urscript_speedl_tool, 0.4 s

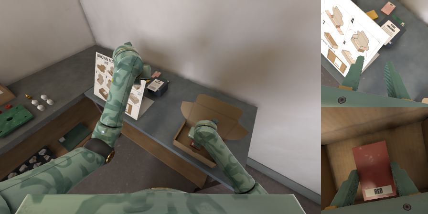R 197 598 252, 17 95 26, 84 0 -54, 54. L -94 356 453, 0 77 64, 100 0 -1, 36. Base. Head 0 52. Camera 658, 0 78 62, 100 0 0

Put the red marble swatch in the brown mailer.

speedl(in_tool([-0.026, 0.002, 0.081, -0.02, 0.00, 0.00]), a=5) # right
rq_move(152) # right
speedl(in_tool([0.000, 0.000, 0.000, 0.00, 0.00, 0.00]), a=5) # left
rq_move(171) # left
set_base([0.000, 0.000, 0.000])
set_head([0.00, 0.00])
